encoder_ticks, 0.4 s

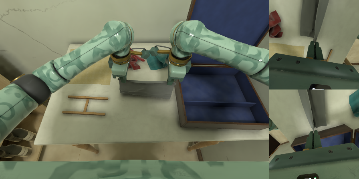R joints 71 35 -73 107 113 -121 26, 443 -144 132, -1 0 -100, 99 -13 -1, 2. L joints 61 13 -61 93 108 -138 20, 463 47 121, 0 0 -100, -99 13 0, 2. Torso joints 344. Base. Head 0 58. Camera 133 0 565, 53 0 -85, 0 -100 0
2853,2447,1221,3265,3328,669,2349,2,2745,2200,1357,3106,3274,473,2274,2,344,0,0,2048,2048,2708

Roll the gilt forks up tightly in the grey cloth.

2848,2395,1255,3106,3287,681,2224,4,2746,2123,1426,2934,3161,506,2119,4,344,0,0,2048,2049,2708
